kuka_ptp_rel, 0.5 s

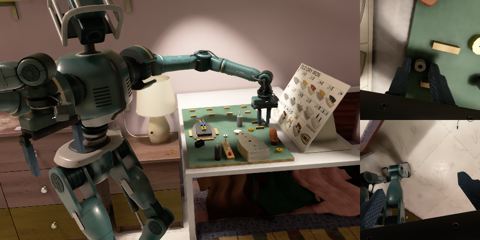R joints 10 107 10 123 -65 97 -145, 307 -370 275, 0 0 -100, 0 -100 0, 110. L joints 81 68 -97 58 -85 75 -64, 467 579 36, 0 0 -100, -81 -59 0, 28. Torso joints 387. Base. Camera 901 -714 603, -53 76 -38, 83 56 -6

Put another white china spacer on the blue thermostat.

L: PTP_REL {A1 -0.89, A2 -0.40, A3 -0.07, A4 -0.63, A5 0.34, A6 -0.85, A7 -0.05}
